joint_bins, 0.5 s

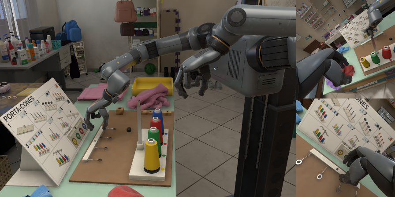R joints 60 50 -61 87 -139 75 -106, 638 -151 91, 0 0 -100, 92 -38 0, 36, tips 17 21 123, 26 73 125, 6 73 125, -13 41 66. L joints 90 124 -71 139 -76 58 -154, 391 219 341, 0 0 -100, -97 24 0, 34, tips 17 -21 124, 26 -72 124, 6 -73 125, -13 -40 66. Torso joints 666. Camera 749 888 623, -29 -88 -37, -95 32 -3

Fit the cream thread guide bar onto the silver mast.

122 109 126 100 114 117 131 95 128 128 128 128 128 128 128 128 128 128 128 128 128 128 128 128 128 128 128 91 128 128 128 128 128 128 128 128 128 128 128 128 128
